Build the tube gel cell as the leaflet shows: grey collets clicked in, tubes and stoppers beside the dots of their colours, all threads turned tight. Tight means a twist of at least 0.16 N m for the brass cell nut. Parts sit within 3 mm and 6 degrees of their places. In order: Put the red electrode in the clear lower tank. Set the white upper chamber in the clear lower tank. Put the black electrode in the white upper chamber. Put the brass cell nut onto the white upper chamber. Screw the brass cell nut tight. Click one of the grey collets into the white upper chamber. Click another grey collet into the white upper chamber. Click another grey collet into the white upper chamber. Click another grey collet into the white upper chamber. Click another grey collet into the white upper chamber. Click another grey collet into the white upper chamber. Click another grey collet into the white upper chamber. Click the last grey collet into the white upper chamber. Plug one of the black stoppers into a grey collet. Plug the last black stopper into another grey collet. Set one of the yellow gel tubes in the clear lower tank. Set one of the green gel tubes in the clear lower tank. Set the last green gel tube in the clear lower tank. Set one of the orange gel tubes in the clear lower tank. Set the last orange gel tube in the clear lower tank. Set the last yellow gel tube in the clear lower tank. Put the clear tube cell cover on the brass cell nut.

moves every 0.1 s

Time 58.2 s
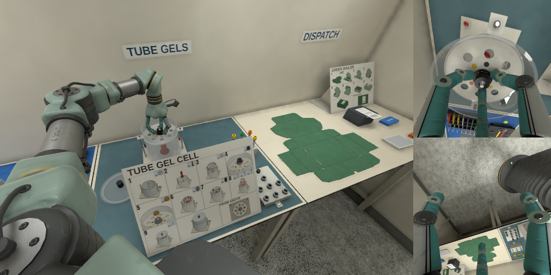C540 R636551227500600500416500554142t500418647i571541647m429541647e619513162 L445622407495600503587506451037t500527646i522487646m477487646e416556343 E533540

Lt500501500i502499500
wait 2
L499497499
L499495499
L499493499
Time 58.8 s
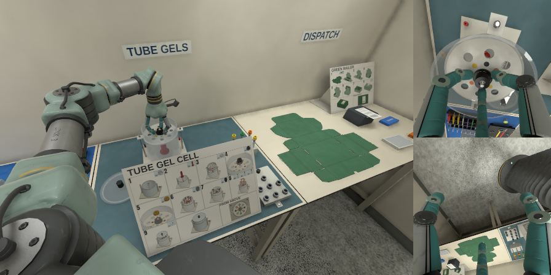C540 R636551227500600500416500554142t500418647i571541647m429541647e619513162 L445621407495600503587506451038t500527646i523487646m476486647e416556343 E533540

L500491498
L500489498
L500490499
hold
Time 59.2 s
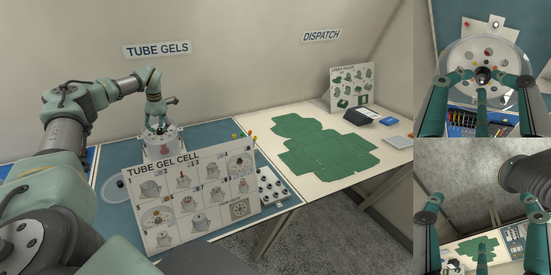C540 R636551227500600500416500554142t500418647i571541647m429541647e619513162 L445618407495600503587506451038t500527646i523487646m476486647e415554343 E533540

hold
hold
L499492499
L499484499
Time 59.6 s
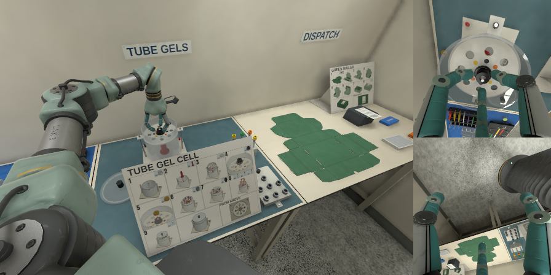C540 R636551227500600500416500554142t500418647i571541647m429541647e619513162 L445617407495600503587506451038t500527646i523487646m476486647e416554343 E533540

L499473499500500498500
L500467498499500496500
L499470498498500496500
L500477498498500496500
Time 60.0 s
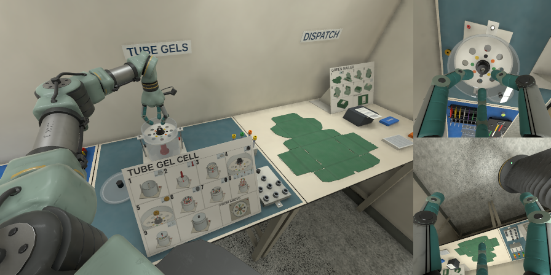C540 R636551227500600500416500554142t500418647i571541647m429541647e619513162 L445608407498600502587502451038t500527646i523487646m476486647e415550343 E533540

L500487499
hold
hold
hold
hold
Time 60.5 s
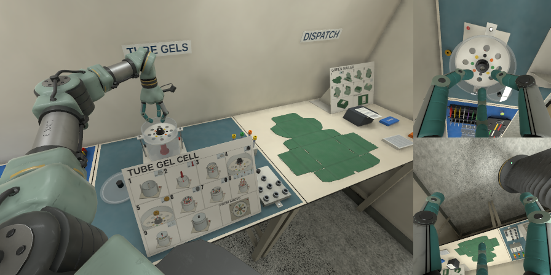C540 R636551227500600500416500554142t500418647i571541647m429541647e619513162 L445605407500600501587500451038t500527646i523487646m476486647e415549343 E533540

B500502493
B500504482
B501507468
B501510456
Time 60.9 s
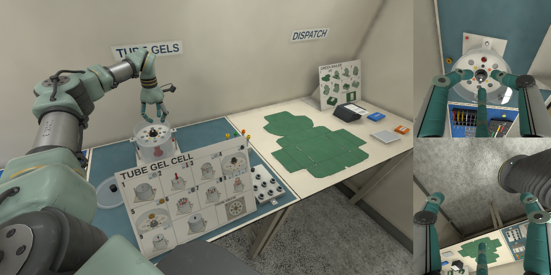C540 R636551227500600500416500554142t500418647i571541647m429541647e620513164 L445605407500600501587500451038t500527646i523487646m476486647e414549341 E533540

B501513444
B502515435
B502517428
B502518423
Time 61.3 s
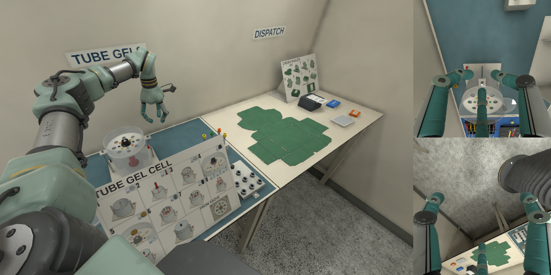C540 R636551227500600500416500554142t500418647i571541647m429541647e621513165 L445605407500600501587500451038t500527646i523487646m476486647e413549340 E533540

B502518420
B503518420
B503517422
B502516427
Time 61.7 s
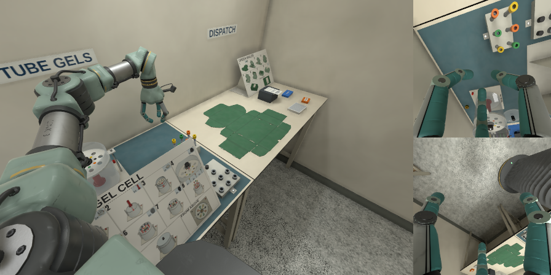C540 R636551227500600500416500554142t500418647i571541647m429541647e621513165 L445606407500600500587500451038t500527646i523487646m476486647e413549340 E533540

B502515434
B501513443
L499498498500500500500 B501511454
B501508466
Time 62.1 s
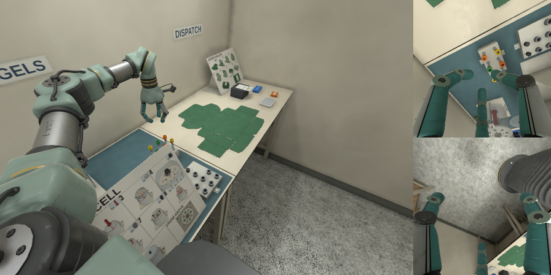C540 R636551227500600500416500554142t500418647i571541647m429541647e619514162 L445606407500600500587500451038t500527646i523487646m476486647e416549342 E533540

B501505479
hold
hold
hold
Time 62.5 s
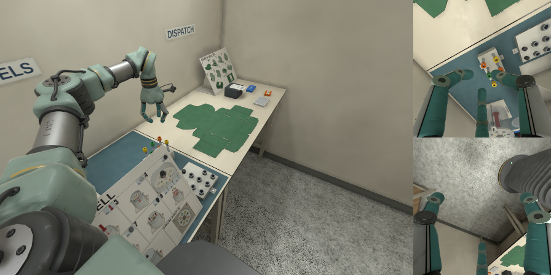C540 R636551227500600500416500554142t500418647i571541647m429541647e619513162 L445606407500600500587500451038t500527646i523487646m476486647e416549343 E533540

hold
hold
hold
hold
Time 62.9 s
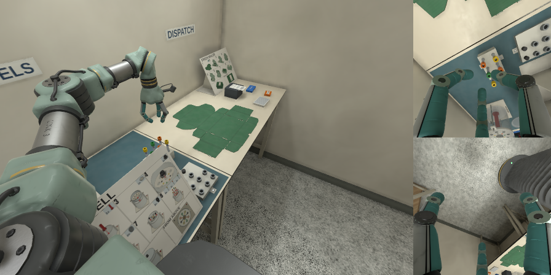C540 R636551227500600500416500554142t500418647i571541647m429541647e619513162 L445605407500600500587500451038t500527646i523487646m476486647e416549343 E533540

hold
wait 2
L493499496
L484500494500499500500
L468502490501497501500
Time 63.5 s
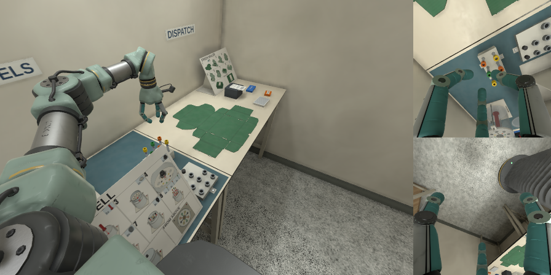C540 R636551227500600500416500554142t500418647i571541647m429541647e618513162 L443606406500600500587500451038t500527646i523487646m476486647e414549342 E533540

L455504486501496501500
L443506482501495501500
L438507480500495501500
L436507480501495501500
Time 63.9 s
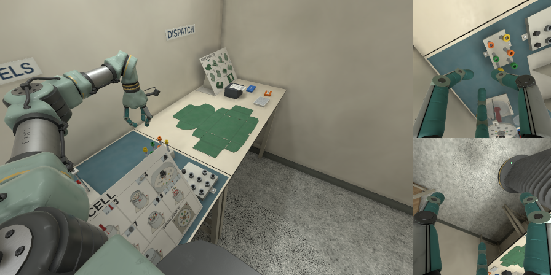C540 R636551227500600500416500554142t500418647i571541647m429541647e619513162 L429607402499600501589502455038t500527646i523487646m476486647e402551334 E533540

L435507480501495501500
L435507480501495501500
L435507480501495502500
L435507480501495502500
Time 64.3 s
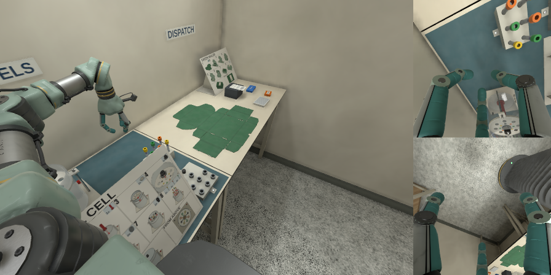C540 R636551227500600500416500554142t500418647i571541647m429541647e619513162 L407610396498600502592503461038t500527646i523487646m476486647e391553325 E533540

L435507480501495502500
L436508478501495501500
L437509477501496501500
L439512475501497501500
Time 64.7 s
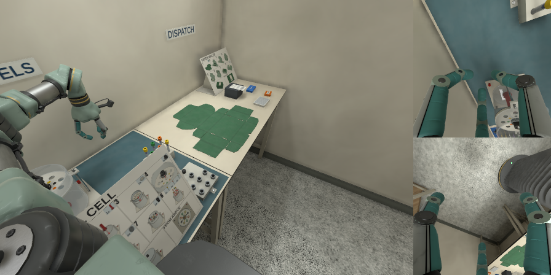C540 R636551227500600500416500554142t500418647i571541647m429541647e619513162 L382614388496600503594505467038t500527646i523487646m476486647e384555316 E533540

L441514473500498502500
L446515472
L452516473500499501500
L457516473501500501500e489507480
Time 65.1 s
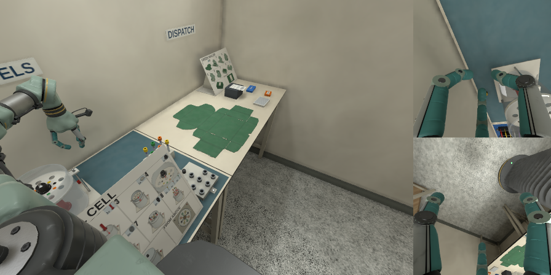C540 R636551227500600500416500554142t500418647i571541647m429541647e619513162 L363620379494600503595506469038t500527646i523487646m476486647e379557308 E533540

L460518472e489507481
L463519471501501501500e489508479
L464520470501502501500e490507480
L466521469500503501500e491508481
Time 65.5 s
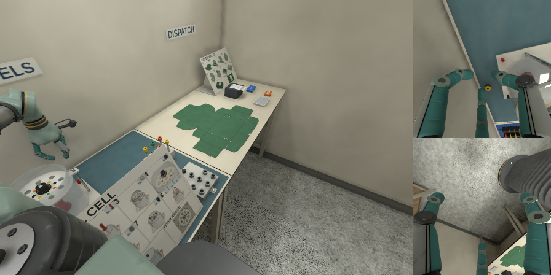C540 R636551228500600500416500554142t500418647i571541647m429541647e619513163 L350626370494600504594507468038t500527646i523487646m476486647e375559301 E533540

L467522469500503501500e493509480
L470524469500503501500
L472524470500503501500
L477523473
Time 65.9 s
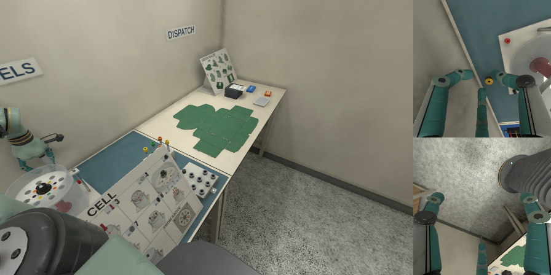C540 R636551228500600500416500554142t500418647i571541647m429541647e619513163 L339635360493600504593508464038t500527646i523487646m476486647e373563295 E533540

L481521476500502500500
L485520480
L487520481501501500500
L488521481500501500500
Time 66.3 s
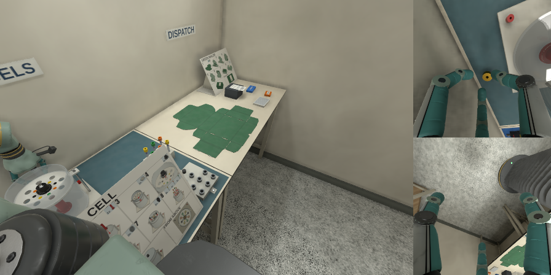C540 R636551228500600500416500554142t500418647i571541647m429541647e619514163 L333643353493600504592508463038t500527646i523487646m476486647e372566292 E533540

L489521482e500514492
L491518484500501500500
L493513488
L496507493
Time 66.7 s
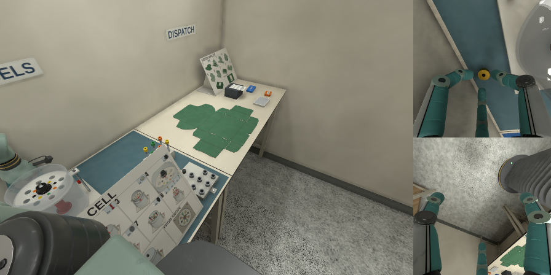C540 R636551228500600500416500554142t500418647i571541647m429541647e619513163 L330650347493600505592508462038t500527646i523487646m476486647e371570289 E533540

hold
hold
hold
hold
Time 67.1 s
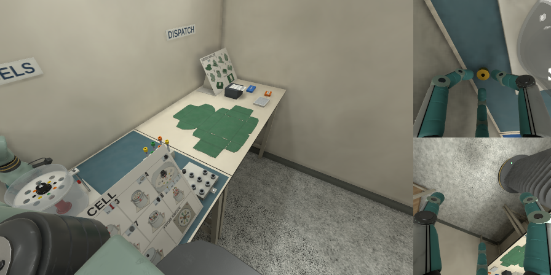C540 R636551228500600500416500554142t500418647i571541647m429541647e619513163 L329651347493600505592508462038t500527646i523487646m476486647e371570289 E533540

hold
hold
L500498498
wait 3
L500505498
L500511498
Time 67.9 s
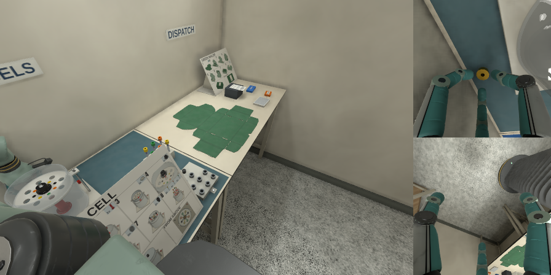C540 R636551228500600500416500554142t500418647i571541647m429541647e619513163 L329651347493600505592508462038t500527646i523487646m476486647e371570289 E533540

L500515499
L501514500t500497501i497502501m503502500
L501510499t500498499i497501499m504503498
L501505498500501500500t500493498i492505497m510506496
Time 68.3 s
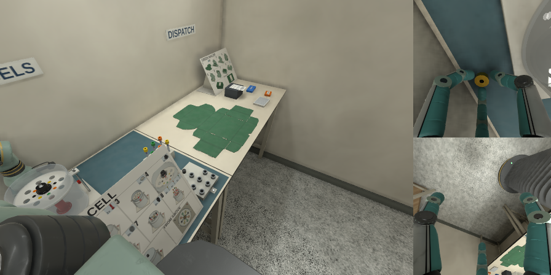C540 R636551228500600500416500554142t500418647i571541647m429541647e619513163 L330657346493600504592508462032t500525646i521488646m479488646e373573291 E533540

L501501498499501499500t500498499i498501499m502501499
L502499498499500498500t500494499i493504498m506503498
L502498498499500498500t500492497i489506495m510506496
L502499498499500498500t500490496i486508494m513507494
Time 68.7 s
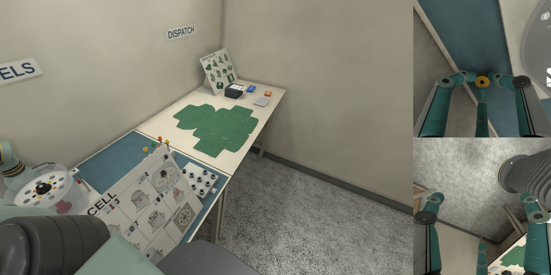C540 R636551228500600500416500554142t500418647i571541647m429541647e619513163 L330657346495600503592506461023t500520645i517490645m484491644e373574292 E533540

L502499498499500498500t500504502i504498502m496497502
L502499498499500497500i505497503m495496503
L502499497t500505502i505497502m494496503
L501499498499500498500t500502501m497498501
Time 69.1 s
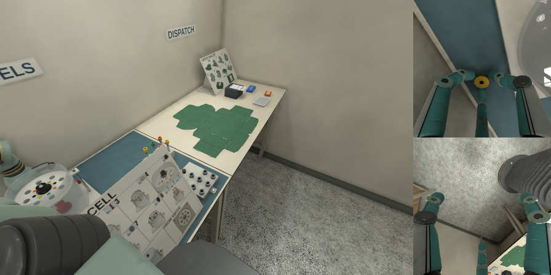C540 R636551228500600500416500554142t500418647i571541647m429541647e619513163 L331657346498600502592503461032t500523647i521488647m479487647e374574294 E533540

Li500499500m500501500
L499499499i499500500
hold
hold
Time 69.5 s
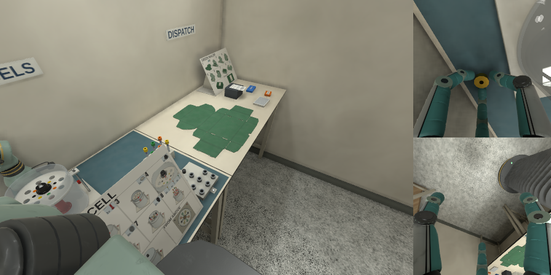C540 R636551228500600500416500554142t500418647i571541647m429541647e619513163 L331657346499600501592502461032t500524647i521488647m479488647e374574295 E533540

hold
Lt500496500i496503500m504502500
Lt500494500i495503500m505502500
Li495503500m505503500
Lt500494499i499501499m505503499
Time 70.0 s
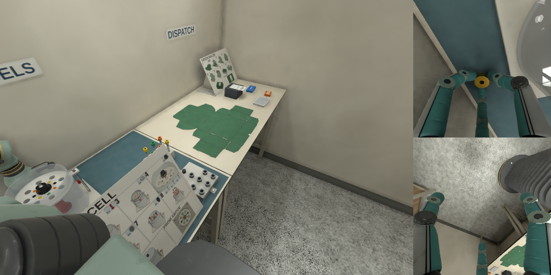C540 R636551228500600500416500554142t500418647i571541647m429541647e619513163 L331657346499600501592502461025t500520647i518490648m482490647e374574295 E533540

Lt500496498i494503497m505503497
Lt500491496i488507494m511506494
Lt500487493i482510490m517509490
Lt500486493i482510490
